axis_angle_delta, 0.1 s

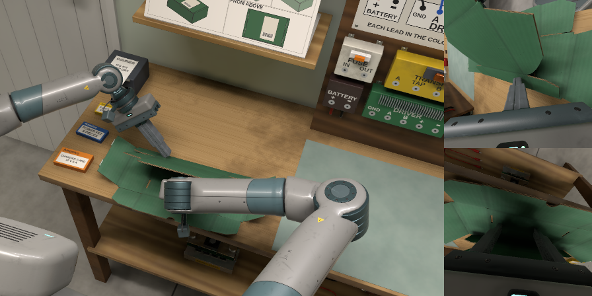R 602 -34 779, 58 9 -81, -16 99 0, 84. L 677 85 810, -7 -62 -78, -27 76 -59, 0. Base. Camera -79 -297 1869, 61 18 -78, 34 -94 5

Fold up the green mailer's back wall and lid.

right position: 0.1 -0.2 -1.3; rotation: -0.15 0.79 -0.60 1.4; gripper: 8.5
left position: -2.3 -0.4 -1.5; rotation: 0.74 -0.20 -0.64 3.1
base: 0.0 0.0 0.0
